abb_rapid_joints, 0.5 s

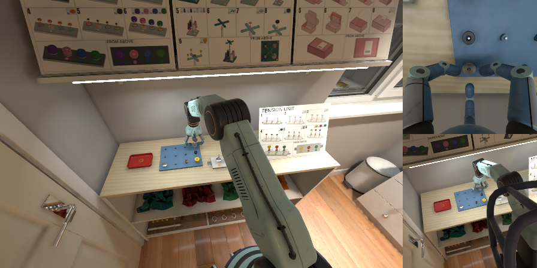R joints 4 49 65 1 58 -48, 625 -45 36, 1 0 -100, 73 69 0, 36, tips 0 -26 132, 23 13 132, -22 13 132. Torso joints 288. Base. Head -25 42. Camera 48 175 666, 67 -31 -67, -42 -91 0
MoveAbsJ [4.0,48.6,65.4,0.5,58.4,-47.6], vmax, fine, tool0;
g_MoveTo 36.3;
Set_thumb [0.0,-26.3,132.2];
Set_index [22.9,13.3,132.1];
Set_middle [-22.4,12.6,132.1];
Set_torso [287.6];
Set_base [0.0,0.0,0.0];
Set_head [-24.9,41.9];

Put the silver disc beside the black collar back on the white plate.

MoveAbsJ [4.0,49.7,66.2,0.5,56.5,-47.7], vmax, fine, tool0;
g_MoveTo 36.5;
Set_thumb [0.0,-26.2,132.2];
Set_index [23.1,13.3,132.1];
Set_middle [-22.4,12.7,132.0];
Set_base [0.0,-0.1,0.0];
